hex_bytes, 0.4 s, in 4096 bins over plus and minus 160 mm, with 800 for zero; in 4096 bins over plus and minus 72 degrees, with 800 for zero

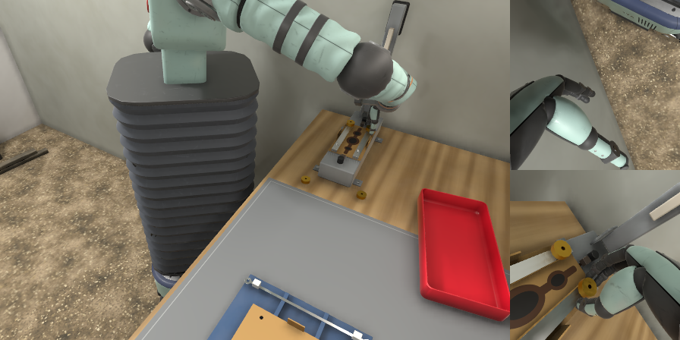R 361 528 843, 0 100 -1, 25 1 97, 27, tips 12 20 104, 21 59 105, 5 59 105. L -321 866 1252, -72 67 18, -69 -71 -13, 81, tips 13 10 103, 18 -89 104, 3 -89 105. Base. Camera 1366, 2 64 77, 100 -3 0

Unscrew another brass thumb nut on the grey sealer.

819808804804809C0DA8F8008008007F4801800800800800800800800800800800000800800800800800800800800800800800800
